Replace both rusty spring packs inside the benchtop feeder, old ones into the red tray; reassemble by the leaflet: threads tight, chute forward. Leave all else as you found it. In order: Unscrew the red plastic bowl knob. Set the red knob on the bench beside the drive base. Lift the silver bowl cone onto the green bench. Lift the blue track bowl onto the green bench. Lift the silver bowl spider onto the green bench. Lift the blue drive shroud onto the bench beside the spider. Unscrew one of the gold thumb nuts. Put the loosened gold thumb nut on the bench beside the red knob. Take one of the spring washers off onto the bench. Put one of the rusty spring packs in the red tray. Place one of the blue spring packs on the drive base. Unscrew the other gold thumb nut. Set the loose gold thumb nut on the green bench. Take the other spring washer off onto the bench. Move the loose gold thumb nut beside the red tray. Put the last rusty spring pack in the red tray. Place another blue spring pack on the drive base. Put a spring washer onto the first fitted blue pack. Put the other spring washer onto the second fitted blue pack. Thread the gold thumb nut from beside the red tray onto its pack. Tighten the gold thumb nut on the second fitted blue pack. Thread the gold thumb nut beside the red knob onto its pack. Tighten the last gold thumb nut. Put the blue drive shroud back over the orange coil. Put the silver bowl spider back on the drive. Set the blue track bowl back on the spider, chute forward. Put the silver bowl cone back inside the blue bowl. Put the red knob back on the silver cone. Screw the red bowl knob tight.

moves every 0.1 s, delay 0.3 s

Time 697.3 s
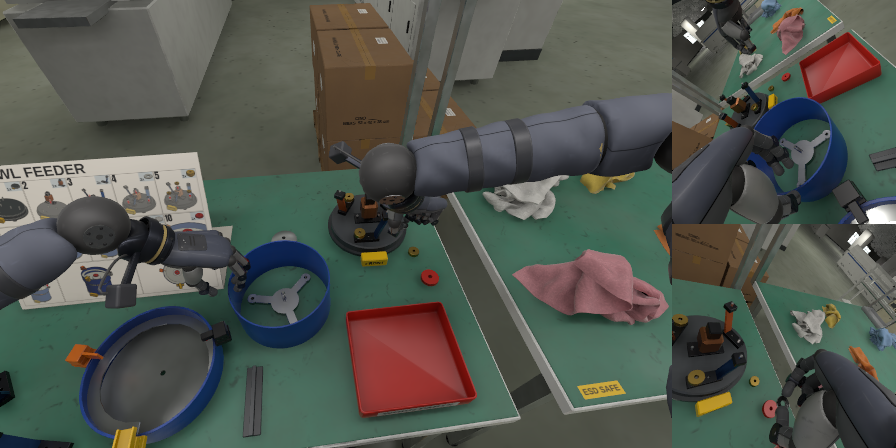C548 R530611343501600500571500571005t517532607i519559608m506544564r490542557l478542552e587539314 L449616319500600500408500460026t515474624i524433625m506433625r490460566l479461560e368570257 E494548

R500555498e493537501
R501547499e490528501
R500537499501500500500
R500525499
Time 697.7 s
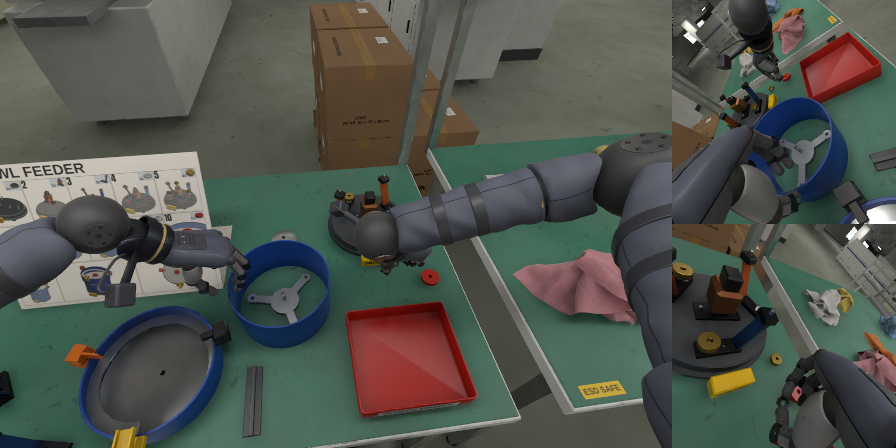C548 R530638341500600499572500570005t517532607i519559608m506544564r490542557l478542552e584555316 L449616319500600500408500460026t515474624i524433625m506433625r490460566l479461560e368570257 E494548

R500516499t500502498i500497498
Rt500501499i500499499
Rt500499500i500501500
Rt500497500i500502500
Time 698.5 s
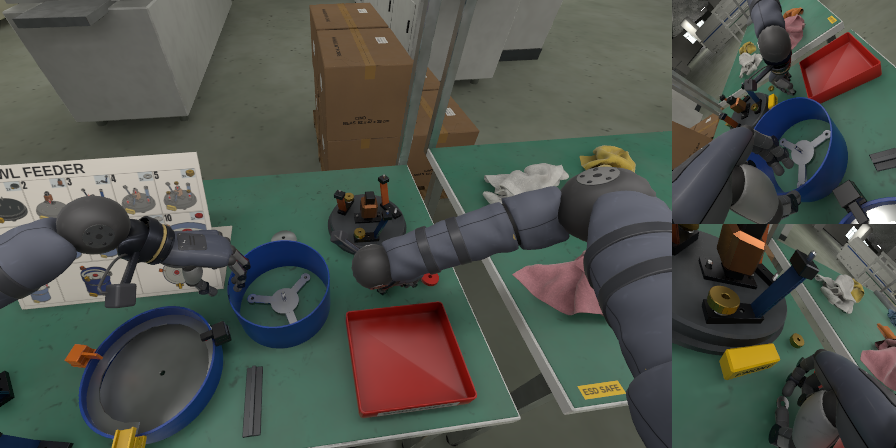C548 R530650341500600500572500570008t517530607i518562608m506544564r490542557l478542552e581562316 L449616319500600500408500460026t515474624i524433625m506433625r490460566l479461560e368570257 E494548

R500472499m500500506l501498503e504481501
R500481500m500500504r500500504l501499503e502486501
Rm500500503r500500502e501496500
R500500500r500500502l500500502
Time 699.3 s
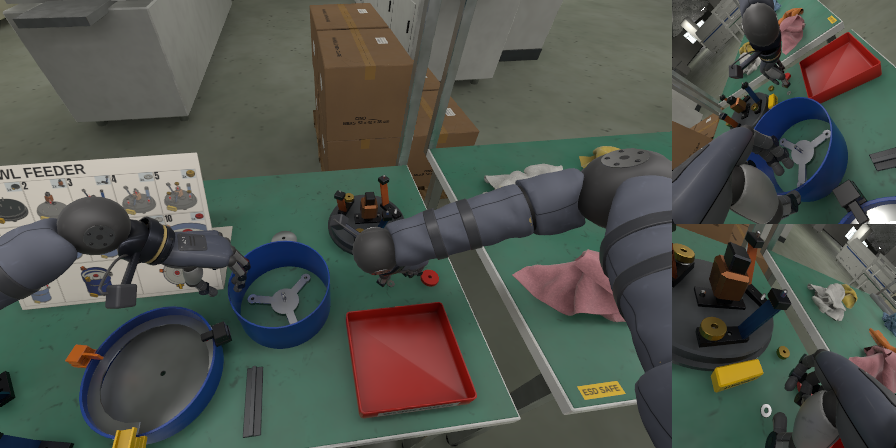C548 R530640341500600500572500570016t517525607i517568608m506543574r490541565l478538558e583556316 L449616319500600500408500460026t515474624i524433625m506433625r490460566l479461560e368570257 E494548

Rt500475517i503528516m498523542l501500501
Rt500469512i506530509m498555544
Rt499474504i506521502m499550529l500501501
Rt498486499i504509499m502541509
Ri502503500
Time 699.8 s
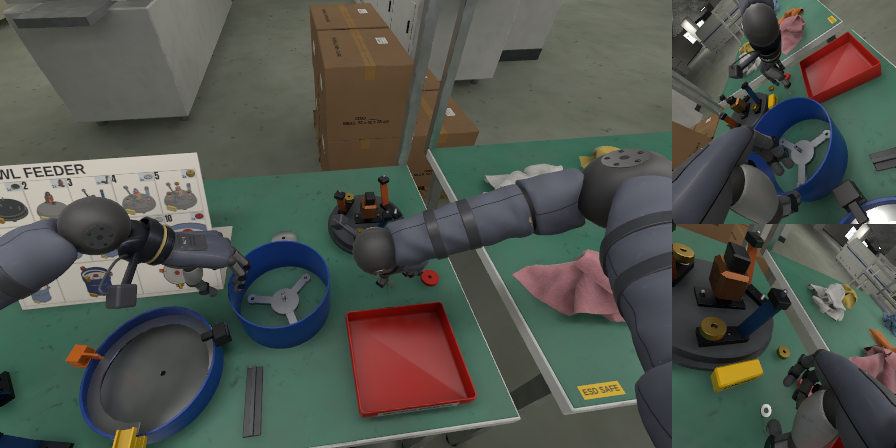C548 R530640341501600500572500570050t517508622i518591624m504554607r490541566l479538559e583556316 L449616319500600500408500460026t515474624i524433625m506433625r490460566l479461560e368570257 E494548

Rm502509499
Rt499499500
hold
hold
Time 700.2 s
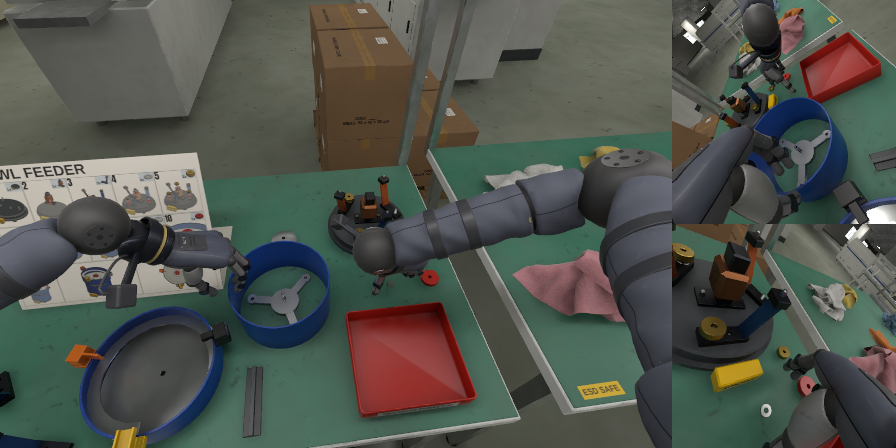C548 R530640341501600500572500570096t516488623i523606624m506605626r490541566l478539560e583556316 L449616319500600500408500460026t515474624i524433625m506433625r490460566l479461560e368570257 E494548

hold
R500486503t500501500i500499500m500499500
R500471508500501500500t500507501i500493501m500495500
R499461518500502500500m500494500
R499459528500502500500t500509501i500492501m500491500e500476501
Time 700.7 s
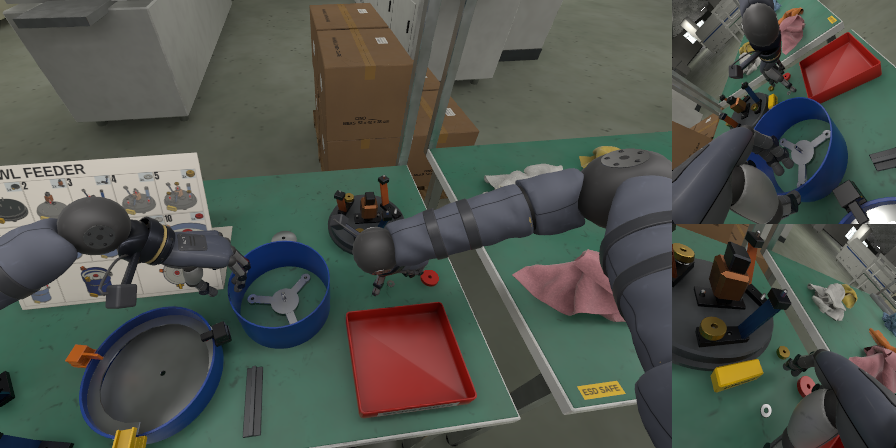C548 R530639341501600500572500570096t515488623i524606624m506606625r490541566l478539560e584555316 L449616319500600500408500460026t515474624i524433625m506433625r490460566l479461560e368570257 E494548

R499460537500503500500t500507500i500494500m500489500e495476502
R498465543500504500500t500510500i500491500e491482503
R499471546500504500500t500513500i500488500m500488500e487487504
R498474549500504500500t500514500i500488500m500488500
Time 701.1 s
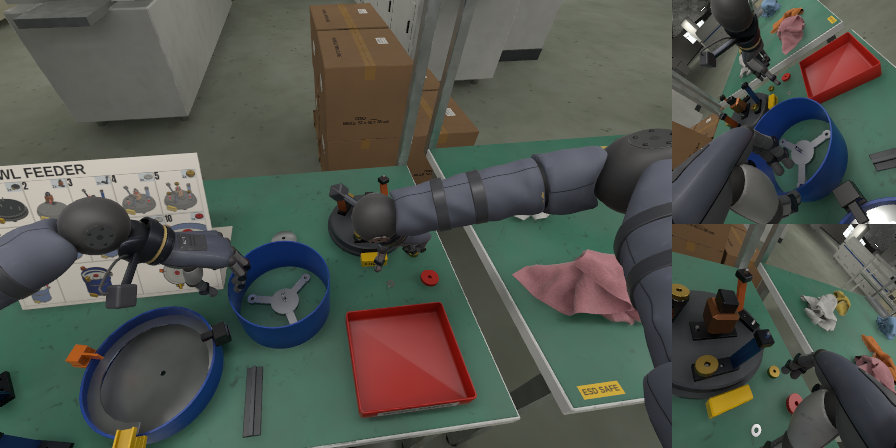C548 R530623351500600500573500568086t515497624i524597625m506598625r490541566l478539560e584546316 L449617319500600500408500460026t515474624i524433625m506433625r490460566l479461560e368570257 E494548

R498477552500504500500t500513500i500488500m500488500
R498483552500504500500t500511500i500488500m500488500
R499490553501504500500t500501500i500499500m500499500e467501508
R499498551501504500500t500505500i500497500m500497500r500500498l501500498
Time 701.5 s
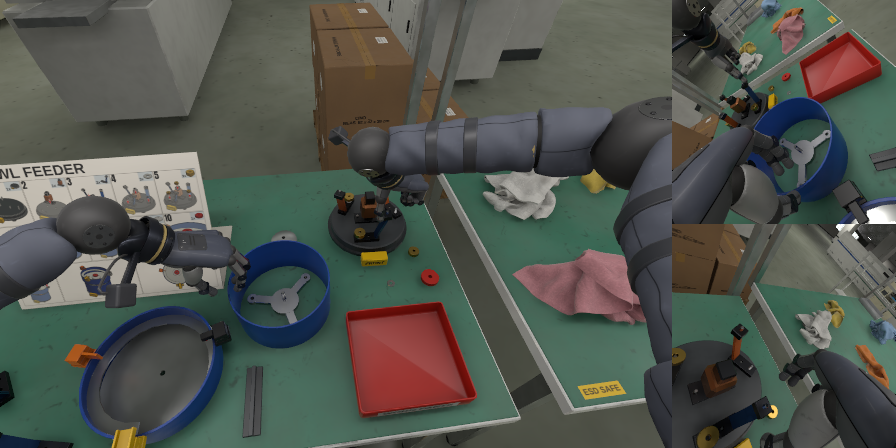C548 R529610371500600499578500563057t515511624i523583625m506584625r490541566l478539560e577541318 L449616319500600500408500460026t515474624i524433625m506433625r490460566l479461560e368570257 E494548

R499510540501503500500t500502500i500496500m500496500r500499500l501500500
R499518527501502500500i500495500m500495500
R500514513i500499500m500499500r500500501l500500501
R500506504t500506499i500498499m500498499r500500499l500500499
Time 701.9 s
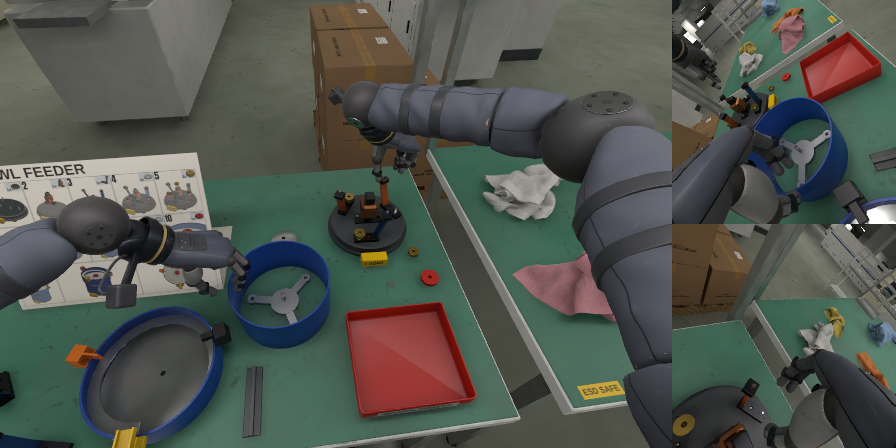C548 R529607393500600499581501558044t515518624i524577625m506577625r490541565l479539559e562545321 L449616319500600500408500460026t515474624i524433625m506433625r490460566l479461560e368570257 E494548

Rt500502500i500499500m500499500r500500501l500499500
Rt500502500i500498500m500498500r500501500l500500499
R500502500t500498501i500500501m500500501r500500501l500500501
R500509500501501500500
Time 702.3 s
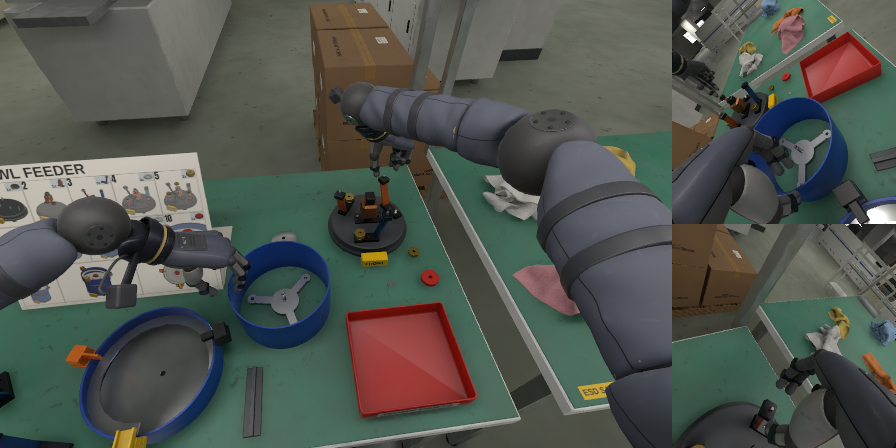C548 R529611398500600499582500557036t515522624i523573625m506573625r490540565l479539559e558548321 L449616319500600500408500460026t515474624i524433625m506433625r490460566l479461560e368570257 E494548

R500517499t500499500
R500518499
R500514499
R500507500
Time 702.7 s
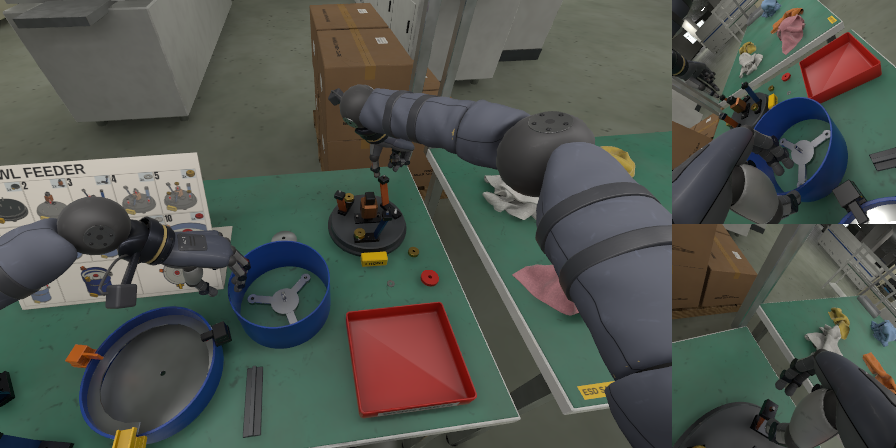C548 R529614398500600500582500557037t515521625i524572626m506573626r490540566l478539560e557550321 L449616319500600500408500460026t515474624i524433625m506433625r490460566l479461560e368570257 E494548

hold
hold
Rt500504500i500494499m500495499
Rt500505500i500493499
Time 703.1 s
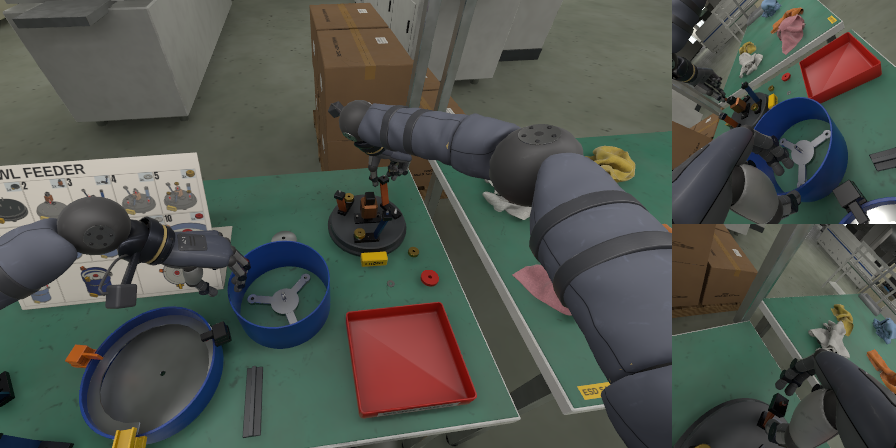C548 R528619398500600500582500557036t515521624i524572626m506573626r490540566l478539560e557552321 L449616319500600500408500460026t515474624i524433625m506433625r490460566l479461560e368570257 E494548

Rm500495500
Rt500504500i500496500m500496500
Rt500504500i500496500m500496500
Rt500504500m500495500
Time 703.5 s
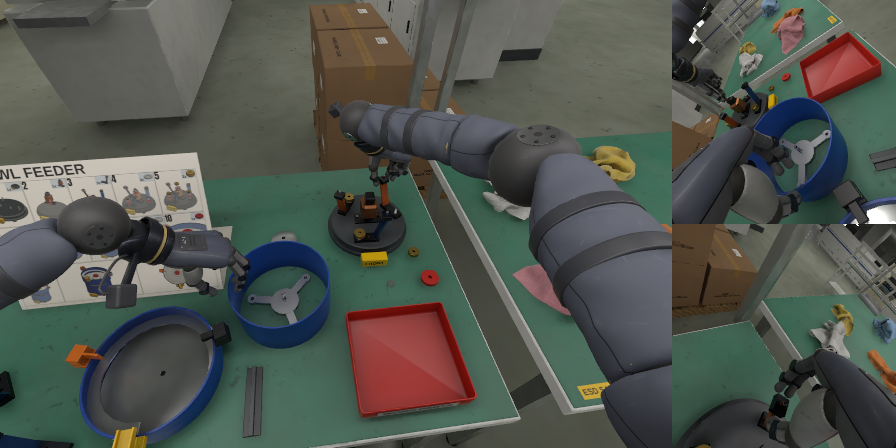C548 R528619398500600500582500557027t515525624i524566625m506568625r490540566l478539560e557552321 L449616319500600500408500460026t515474624i524433625m506433625r490460566l479461560e368570257 E494548

Rt500504500i500496500m500496500
Rt500499500i500501500m500496500
Rt500505499i500498499m500498499
Rt501516495i499494498m500494497r500500498l500500498
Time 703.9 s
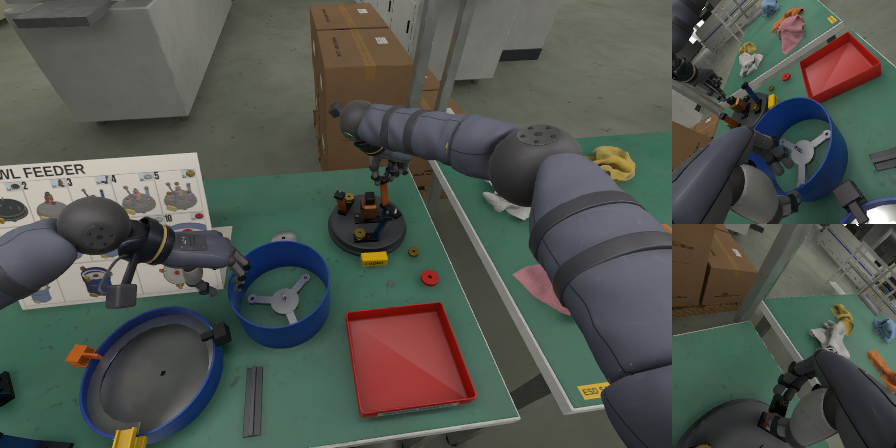C548 R529619398500600500582500557020t515528625i524563625m506563625r490540566l478539560e557552321 L449616319500600500408500460026t515474624i524433625m506433625r490460566l479461560e368570257 E494548

Rt503527490i498488496m499490495r500500497l501500497
Rt503528489i498487495m499488494
Ri498486495m499487494r500500497l501501497
R500500499t503526490r500500497 E502500
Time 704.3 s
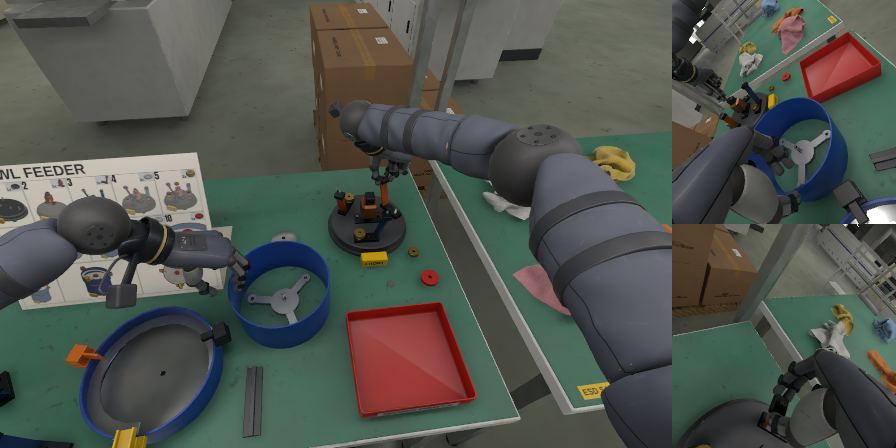C548 R529619398500600500582500557017t515531624i524562625m506563625r490540565l478539558e557552321 L449616319500600500408500460026t515474624i524433625m506433625r490460566l479461560e368570257 E494548

Rl501500498 E519500
Rr500500497l500500498 E547500
E576500
Rr500501497l500500498 E591500
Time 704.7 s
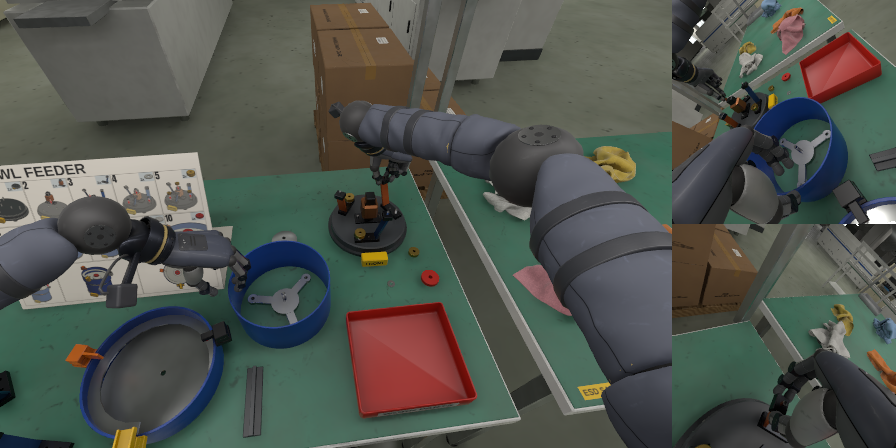C548 R531619397500600500583500555016t515531624i524562625m506562625r490540561l479540555e559552320 L450616320500600500408500461026t515474624i524433625m506433625r490460566l479461560e369570260 E495548

R500500500 E584500
Rr500501498l500501498 E558500
hold
hold
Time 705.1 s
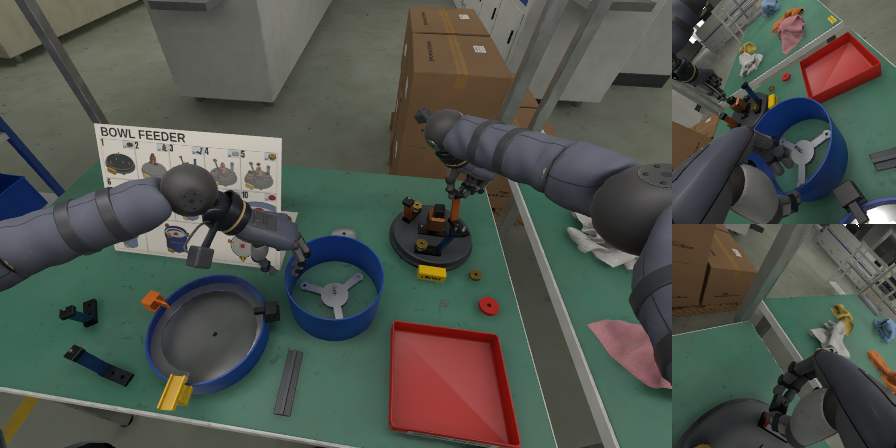C548 R586619377500600500597500524016t515531624i524562625m506562625r490540558l479540553e586552295 L484616331500600500400500494026t515474624i524433625m506433625r490460566l479461560e387570301 E514548

Rr500501499l500501499
hold
hold
Rr499501499
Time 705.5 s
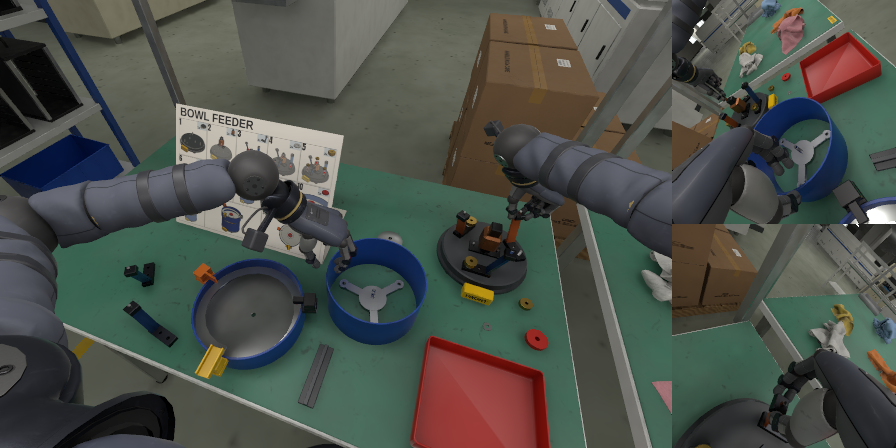C548 R601619367500600500599500514016t515531624i524562625m506562625r490542557l478541551e592552285 L495616332500600500400500505026t515474624i524433625m506433625r490460566l479461560e395570312 E520548

R500499500 L499498500
R500495500 L496486499500499500500
R500489500 L490470498500497500500t500501500i500499500m500499500
R500479499 L478458496500492500500
R499471498 L467453494500488500500i500499500m500498500
R495462497500498499500e505477497 L458454491500486500500t500501500
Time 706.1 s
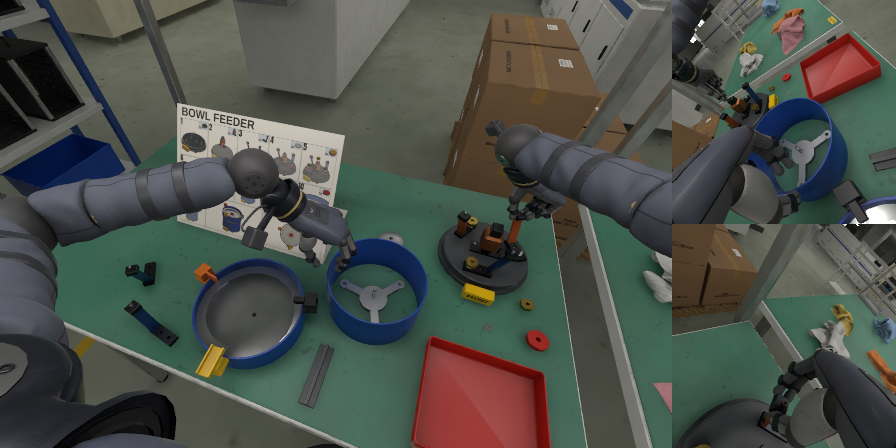C548 R601618366500600500599500514016t515531624i524562625m506562625r490542556l478542551e593551285 L493612331500600500400500504026t515474624i524433625m506433625r490460566l479461560e393568311 E520548

R490456495500496500500e508471493 L453457491500484500500t500502500i500498500m500498500
R480452489500491500500e513469489 L448461491500483500500
R468453482500485500500e516469486 L446465490499482500500t500502500i500498500m500498500
R457460476499479500500e516473484 L444469489499481500500
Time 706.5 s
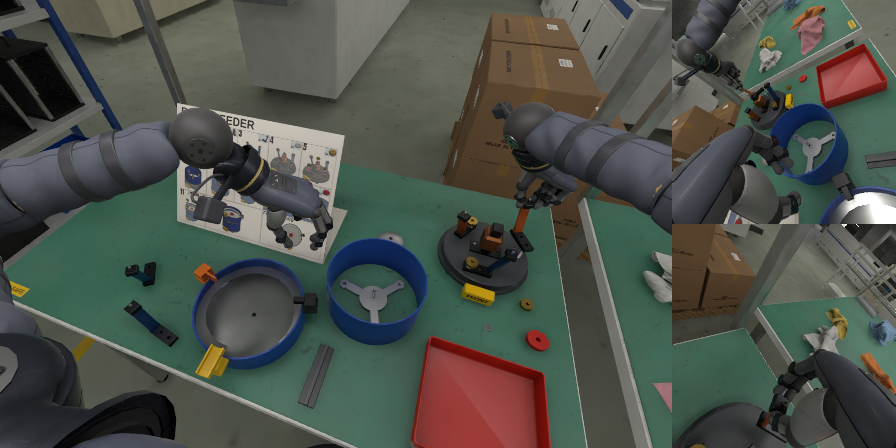C548 R600605366501600501599499516016t515531624i524562625m506562625r490542556l478542551e595542283 L479593329501600500401501486029t515475624i524432625m506431625r490460566l479461560e378554298 E520548

R449469472499475500500e514477484 L442474489500480500500t500502500i500498500m500498500
R444480470499473500500e511483487 L439481489499479501500e489476422
R442487470500473500500e507487490 L438488490499479501500e496483424
R441494470499472501500e503491494 L438499490500479500500e504487426
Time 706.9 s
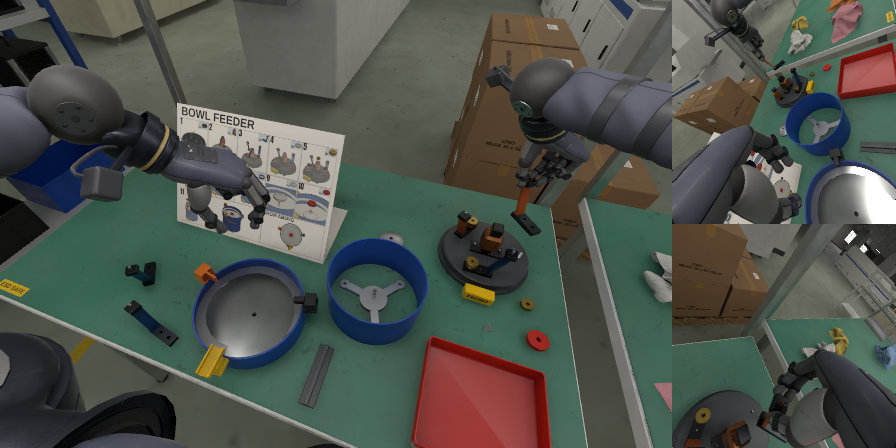C548 R585586358501600500592499540016t515531624i524562625m506562625r490542556l478542551e602530277 L455578325501600501409501459033t515477624i524429625m506429625r490460566l479461560e366539267 E520548

R441498470499472501500e500494498 L439510490500479500500e510491433
R441502469499472500500e496496502 L443524490499480501500e512495446
R441504469499471500500e493498505 L450537492499483501500
R440507470499471501500e489500508 L460548494500486501500
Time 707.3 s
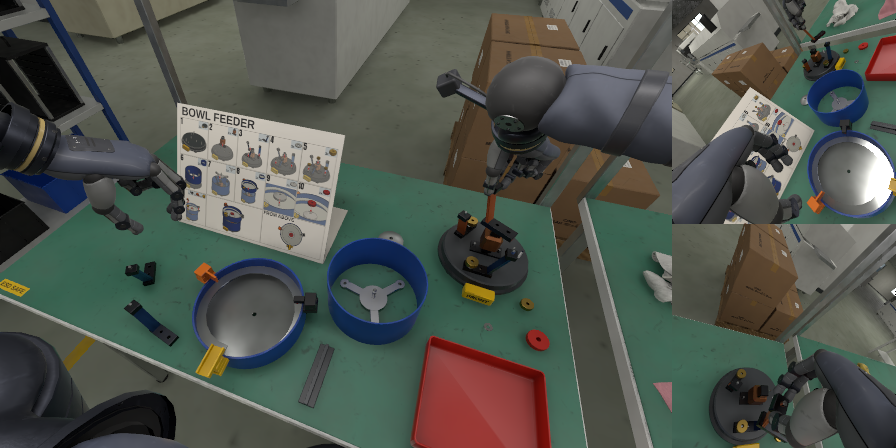C548 R560581345501600501568499573016t515531624i524562625m506562625r490542556l478542551e604525274 L428575321501600501426501432035t515478624i524428625m506428625r490460566l479461560e368533235 E520548

R440509471499472501500e486502511 L469555496500489501500
R441511470499472501500e483504513 L479560497500493501500
R442512470499472500500e480505515 L487561498500496501500
R443514470500473500500e477507517 L493555499500498500500
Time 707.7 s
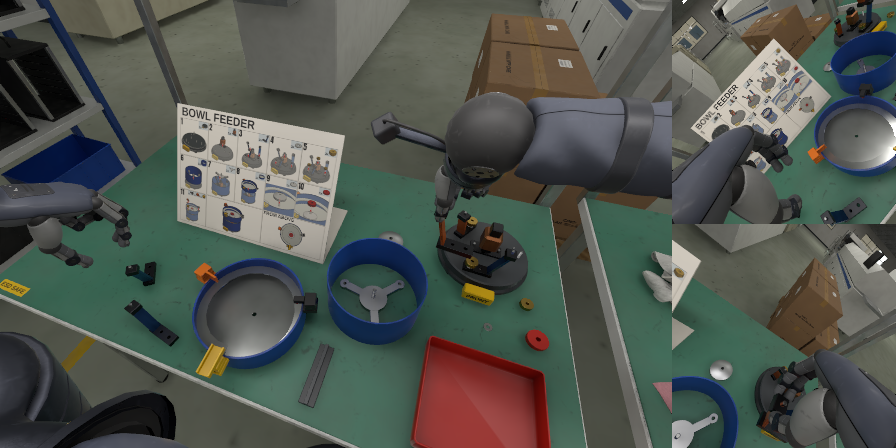C548 R535583332501600501533499595016t515531624i524562625m506562625r490542556l478542551e599525277 L408592317501600500445500417035t515478624i524428625m506428625r490460566l479461560e371533223 E520548

R445515471500474501500e475508517 L497546499501499500500
R453515475499477501500t502526490m500488495r500501500 L499527499
R464514480499482500500 L500509500
R480509488500490500500 L501500500500500501500
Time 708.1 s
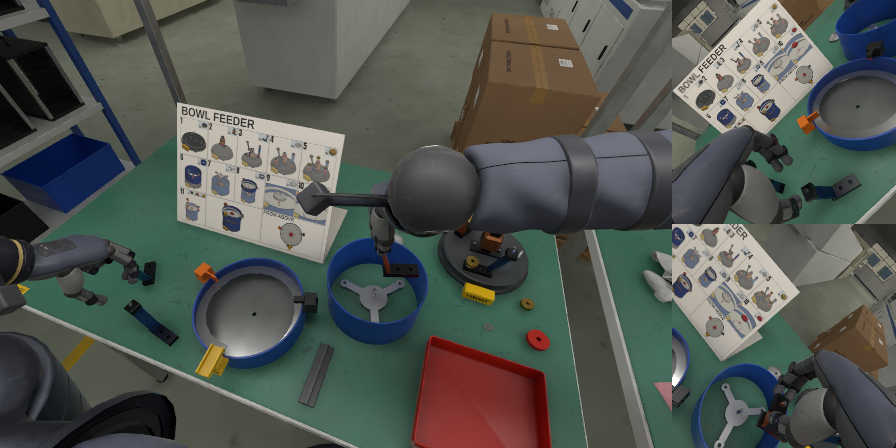C548 R510589319501600501492499600016t515531624i524562625m506562625r490542556l478542551e589527284 L403617316501600500450500414035t515478624i524428625m506428625r490460566l479461560e369536228 E520548

R493503496
hold
R501500500500500501500
hold
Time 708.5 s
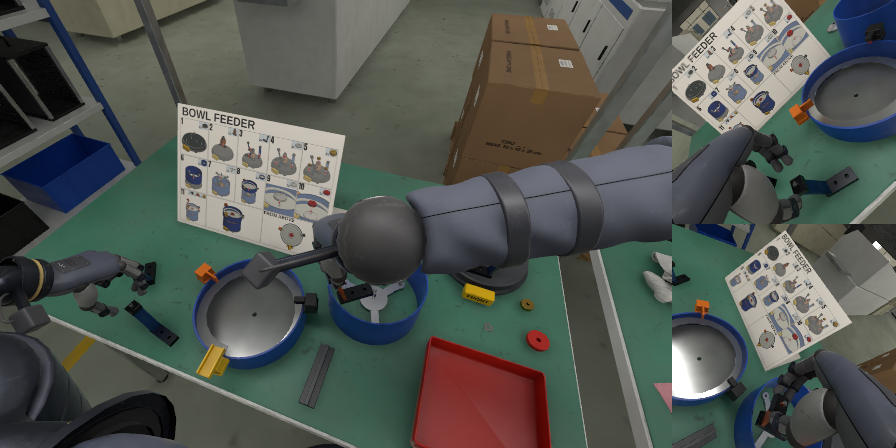C548 R497594312501600501471500596016t515531624i524562625m507563625r490543556l478542551e584530288 L403622317500600500450500414035t515478624i524428625m506428625r490460566l479461560e369536230 E520548

hold
R500499500 L499509500
L498517500
L498518501
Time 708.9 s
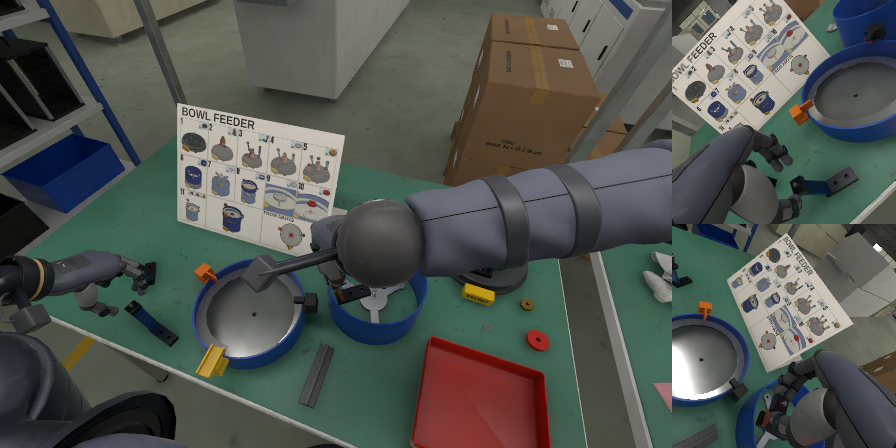C548 R497594312500600501470500596016t514531624i524562625m507563625r490543556l478542551e584531288 L403622316500600500450500414035t515478624i524428625m506428625r490460566l479461560e368536230 E520548

L499513500
L501507499
hold
hold
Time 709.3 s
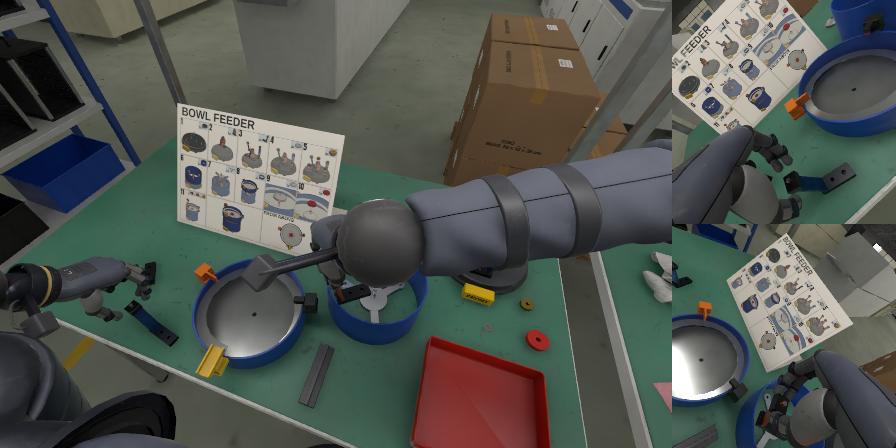C548 R496594312500600501471500596016t514531624i524562625m507563625r490543556l478542551e584530288 L402628317500600500450500414035t515478624i524428625m506428625r490460566l479461560e367537233 E520548

Lt500496500i500504500m500504500
L499500500i500505500m500505500
Rt504526490m499487494 Lm500505500
L500500500t500497500i500505500m500505500
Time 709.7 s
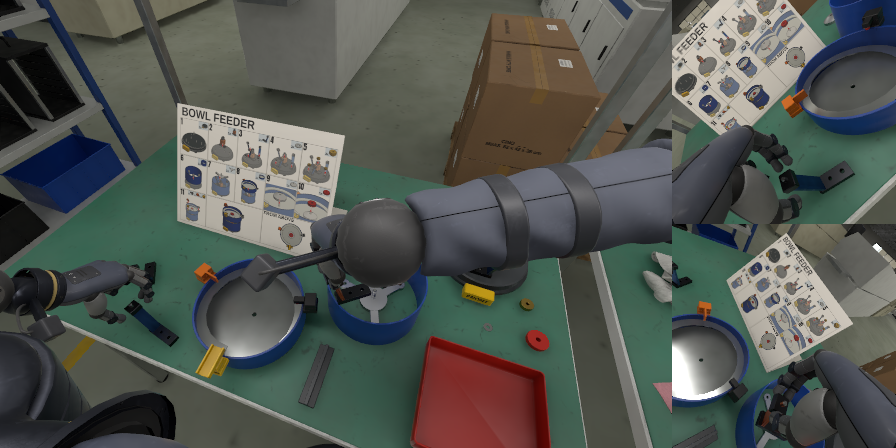C548 R496594312500600501471500596016t514531624i524562625m507563625r490543556l478542551e584531288 L402629317500600500450500414035t515478624i524428625m506428625r490460566l479461560e367537234 E520548

Lt500497500i500505500m500505500
Li500505500m500505500
Lt500497500i500505500m500505500
Lt500499500i500505500m500503500
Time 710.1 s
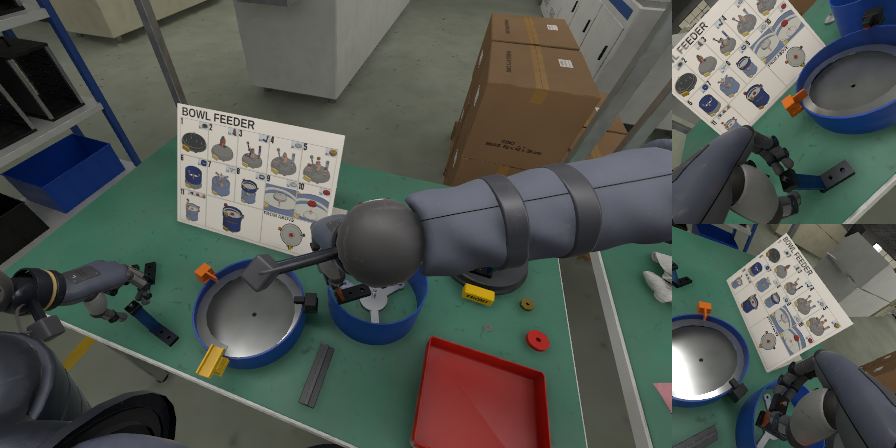C548 R496594312500600501471500596016t515531624i524562625m507562625r490543556l478542551e584531288 L402629317500600500450500414025t515474624i524434625m506435625r490460566l479461560e367538234 E520548

Li500501500m500501499
Lt501489497i499504498m500505497r500500498l500500499
Lt502478493i498509496m500509495r500500497l500500497
Lt503472490i498513495m499513494l501500497
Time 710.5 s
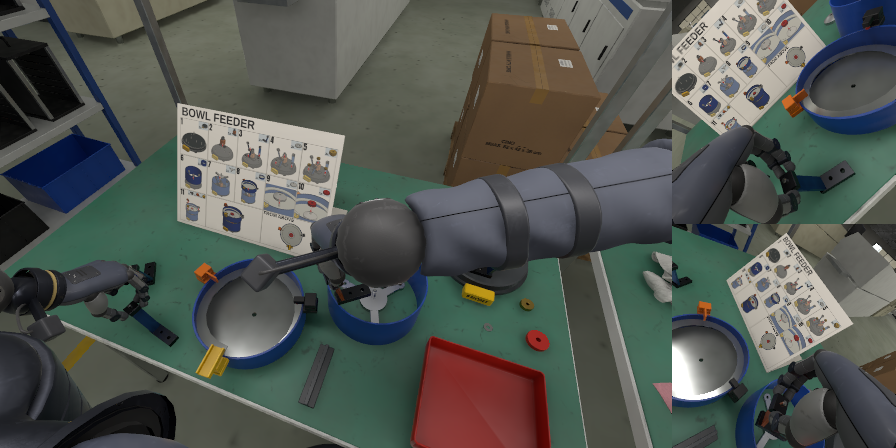C548 R496594312500600501471500596016t515531624i524562625m507562625r490543556l478542551e584531288 L402629317500600500450500414020t515473624i524439626m506438626r490460566l479461560e367537234 E520548

Lr500500497
L500498500i498513495r500500497l501499498
L500492500l501500498
L500484500r500500497l500500498
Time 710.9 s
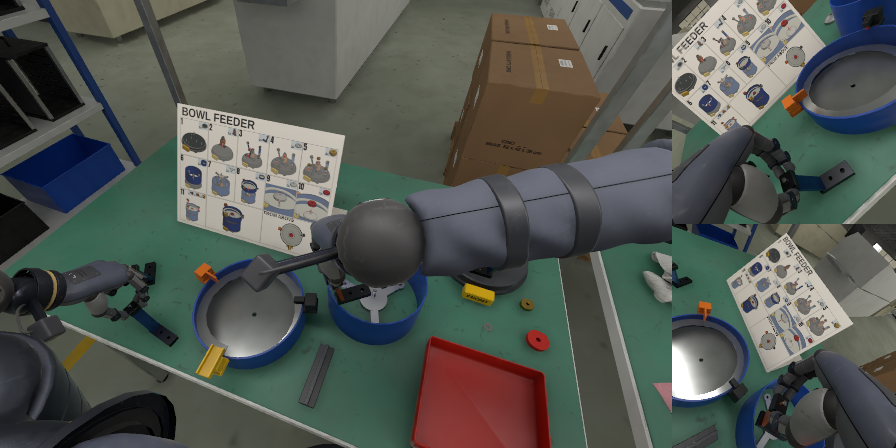C548 R496594312500600501471500596016t515531624i524562625m507562625r490543556l478542551e584530288 L402629317500600500450500414017t515470624i524439625m506439625r490460563l479461557e367537234 E520548

L501474500r500500497l500500498
L501465499499500500500e506497483
L500460499r500499498l500499498e507496482
L500458500e506495482
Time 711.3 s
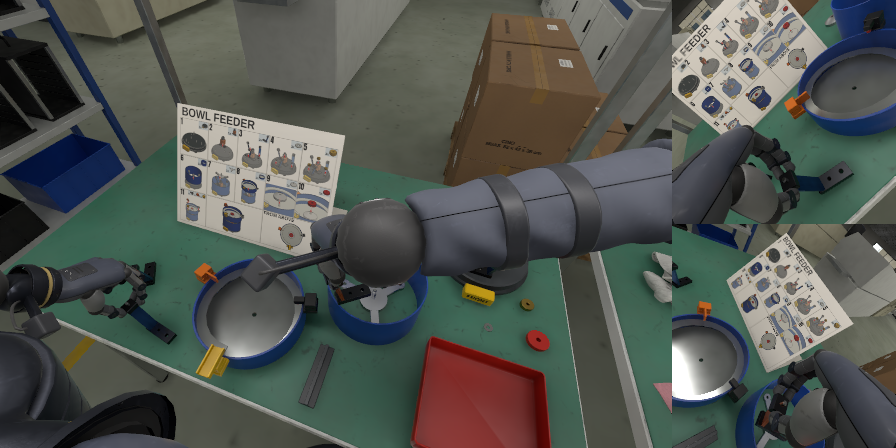C548 R496594312500600501471500596016t515531624i524562625m507562625r490543556l478542551e584530288 L402625317500600500450500414017t515470624i524439625m505439625r490460560l479460555e368536230 E520548

L500458500
L500461500t502474490r499499498l500499498
L500476500
hold
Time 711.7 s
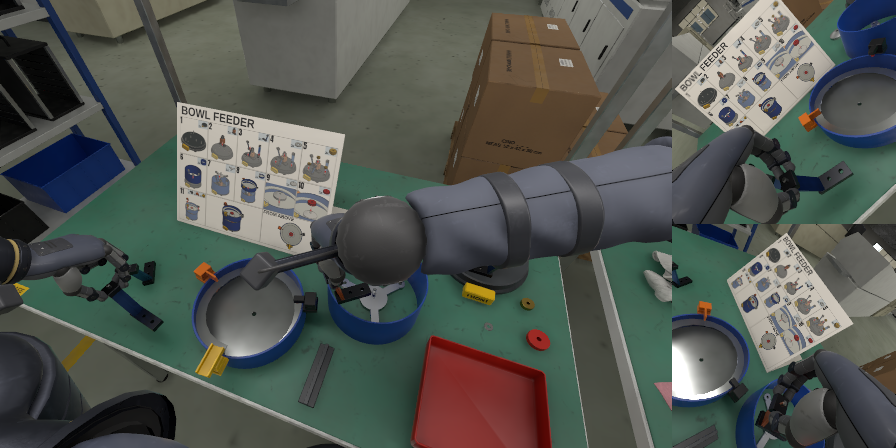C548 R496594312500600501471500596016t515531624i524562625m507562625r490543556l478542551e584530288 L402607317500600500450500413017t515470624i524439625m505439625r491459558l479459552e371533223 E520548

Lr500498499
hold
hold
hold
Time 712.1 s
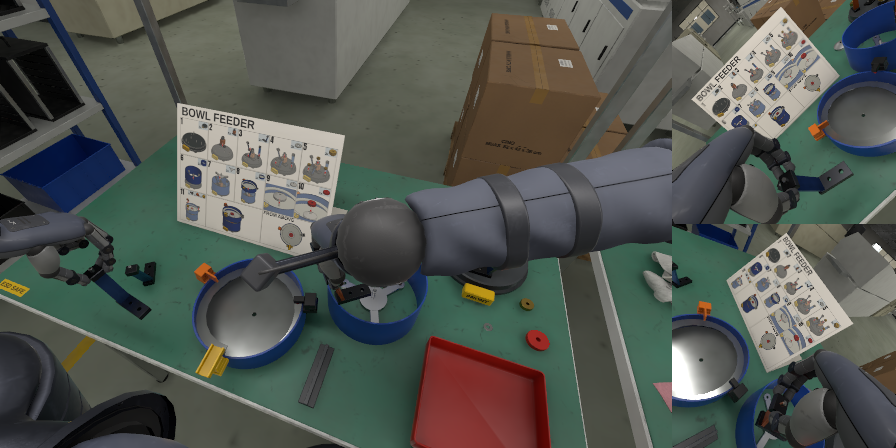C548 R496594312500600501471500596016t515531624i524562625m507562625r490543556l478542551e584530288 L402599317500600500450499413017t515470624i524439625m505439625r490459556l478459551e372533222 E520548

Rt505526491m498486494 B500500497
B500500488
B500500475
Rt503526490m500488495 L502499500 B500500462
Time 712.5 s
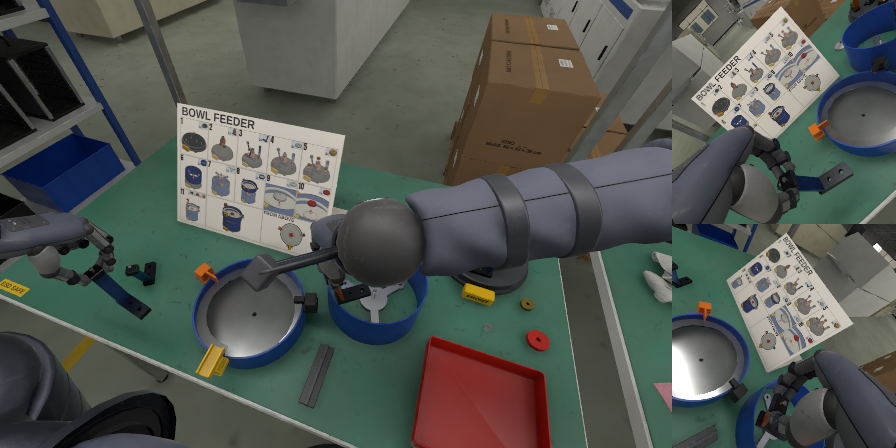C548 R496594312500600501471500596016t515531624i524562625m507562625r490543556l478542551e584530288 L402599317500600500450500413017t515470624i524439625m505439625r490457556l478458551e372533222 E520548

R502500500 B500500450
L502499501 B500500440
R502500500 B500500433
Rt501527489 B500500428
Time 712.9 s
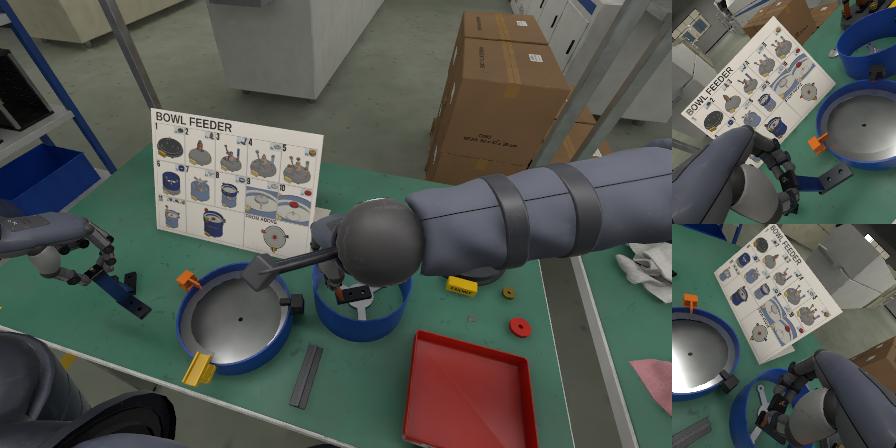C548 R497594312501600501471500596016t517530624i524562625m506561625r490543556l478542551e584530288 L403599317500600500450500413017t515470624i524439625m505439625r490457556l478458551e372533222 E520548

B500500424
R501499499 B500500423
B500500425
B500500428
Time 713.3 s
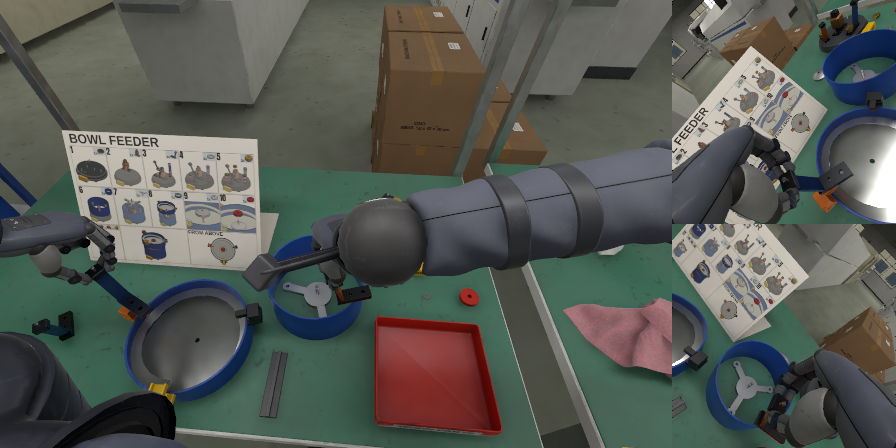C548 R497594312500600501470500596016t517531624i524562625m507561625r490543556l478542551e584531287 L403599317500600499450500414017t515470624i524439625m505439625r490457556l478458551e372533222 E520548

B500500434
B500500443
B500500453
B500500464
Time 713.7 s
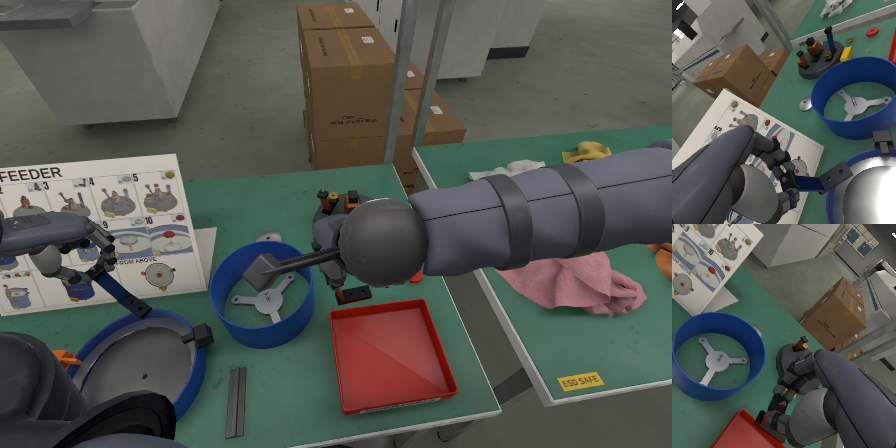C548 R497594312500600501470500596016t516531624i524562625m507561625r490543556l478542551e584530287 L403599317500600499450499414017t515470624i524439625m505439625r490457556l478458551e371533222 E520548

R499499500t501526490m499488494 B500500477
L499500499 B500500490
R498500499 L499500498
Lt501474490i498514495m500512495
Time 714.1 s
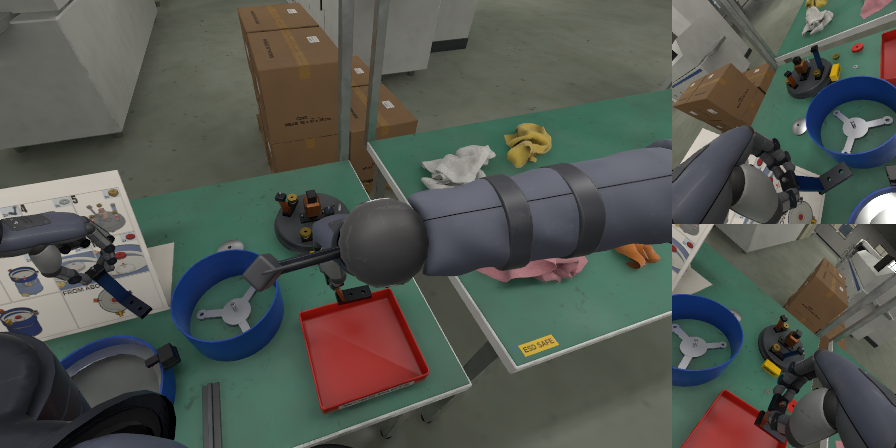C548 R497594312500600501471500596016t516531624i524562625m507561625r490543556l478542551e584530287 L402599317500600499450499414017t515470624i524439625m505439625r490457556l478458551e371533222 E520548

hold
hold
hold
R501509499501501499500
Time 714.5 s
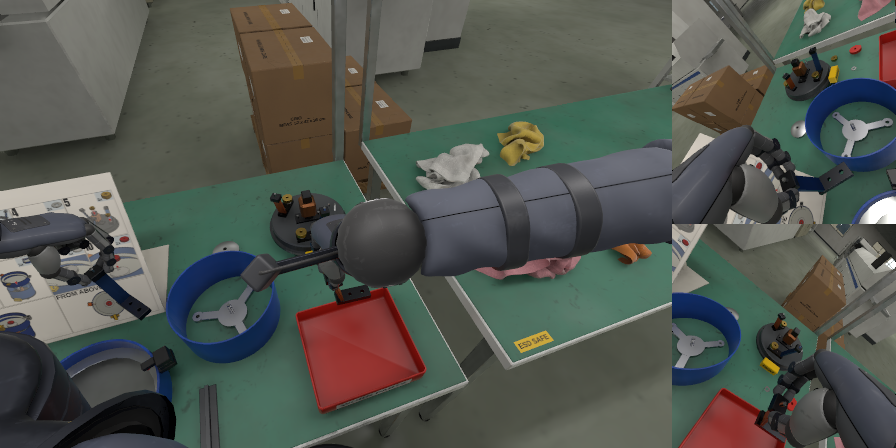C548 R497594312500600501471500596016t516531624i524562625m506562625r490543556l478542551e584531288 L402599317500600500450500413016t514470624i524439625m506439625r490457556l478458551e372533222 E520548

R501520499502503498500
R501531499502503499500
R501537500501502499500
R501536500e493520505
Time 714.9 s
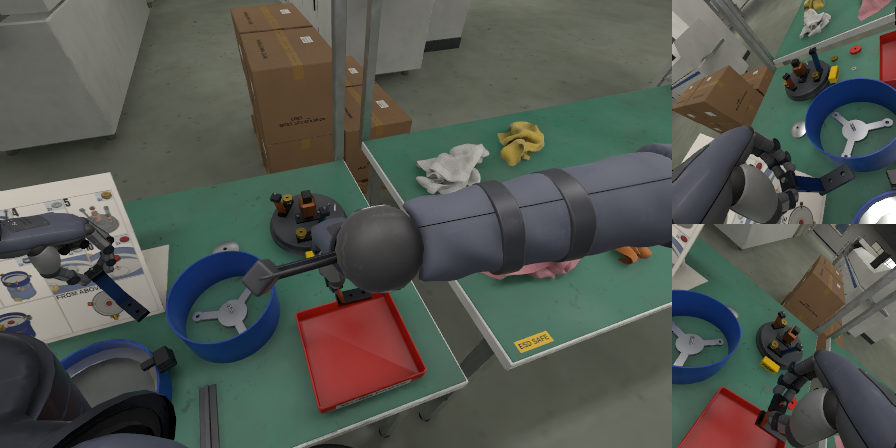C548 R497598312502600502472499596016t516531624i524562625m506562625r490543556l478542551e583533289 L402599317500600500450500413016t514470624i524439625m506439625r490457556l478458551e372533222 E520548

R501529499501501500500e494515503
R500516499e497509502 Lt504474490e500500500
hold
R500499500
